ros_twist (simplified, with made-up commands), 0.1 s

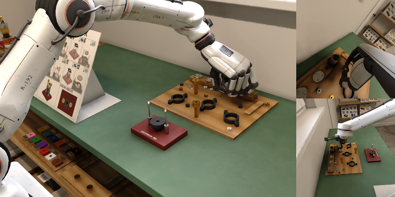R 797 -131 37, 7 1 -100, 21 -98 1, 12, tips 25 43 155, 25 90 156, 9 64 89, -15 61 79, -32 60 72. Base. Camera -20 -633 566, 58 65 -49, 71 -70 -8

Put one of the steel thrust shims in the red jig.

twist: {linear: {x: -0.085, y: 0.020, z: 0.053}, angular: {x: 0.00, y: 0.03, z: 0.59}}
gripper: {position: 0.000}
thumb: {thumb_x: 0.000, thumb_y: 0.000, thumb_z: 0.000}
index: {index_x: 0.000, index_y: 0.000, index_z: 0.000}
middle: {middle_x: 0.000, middle_y: 0.000, middle_z: 0.000}
ring: {ring_x: 0.000, ring_y: 0.000, ring_z: 0.000}
little: {little_x: 0.000, little_y: 0.000, little_z: 0.000}
cmd_vel: {linear: {x: 0.000, y: 0.000}, angular: {z: 0.00}}
